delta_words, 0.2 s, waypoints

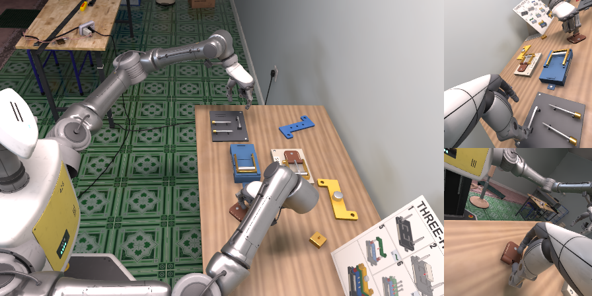R 141 841 611, -6 100 6, -67 -9 73, 12, tips 16 30 122, 18 71 124, 7 47 80, -11 43 72. L 118 758 1054, 0 100 0, -87 0 50, 37, tips 13 -14 134, 16 -87 136, 7 -47 80, -11 -43 72. Base. Camera 870, 5 69 72, 100 -7 0

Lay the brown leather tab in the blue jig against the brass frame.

R down 13 away 1 tipaway 0 open 1t500501500i500500500m500500500r500500500 L right 0 close 1t500499500i500500500m500501500r500500500 B500500500
